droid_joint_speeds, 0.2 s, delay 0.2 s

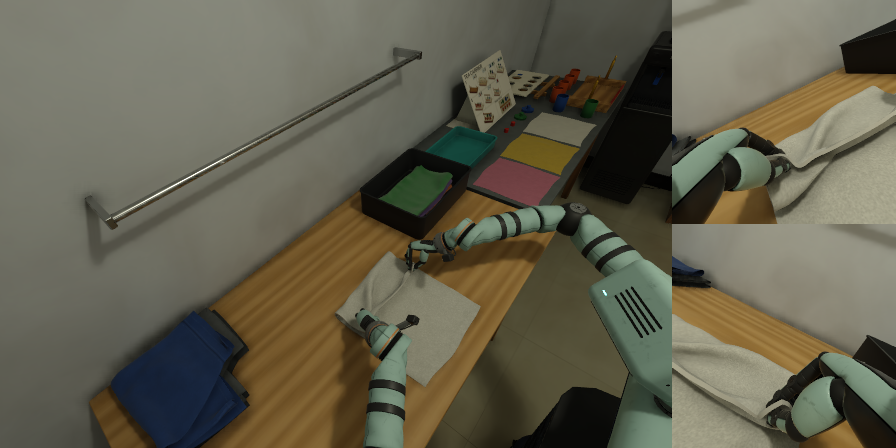R joints 101 64 -72 95 78 -54 87, 709 -116 831, 11 41 -91, 99 0 12, 0, tips 11 30 103, 18 36 103, 4 38 104. L joints 93 64 -61 102 74 -63 92, 681 108 826, 11 -41 -91, -99 0 -12, 0, tips 18 -58 97, 17 -71 108, 3 -39 102. Torso joints 70. Base. Camera 378 482 1644, 54 -50 -68, -74 -67 -9

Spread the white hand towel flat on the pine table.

[0.01, 0.00, -0.01, -0.03, 0.10, -0.01, -0.09, 1.00, 0.000, 0.000, 0.000, 0.000, 0.000, 0.000, 0.000, 0.000, 0.000, 0.01, -0.01, 0.00, 0.00, 0.00, -0.01, 0.01, 1.00, 0.000, 0.000, 0.000, 0.000, 0.000, 0.000, 0.000, 0.000, 0.000, 0.000, 0.000, 0.000, 0.00]
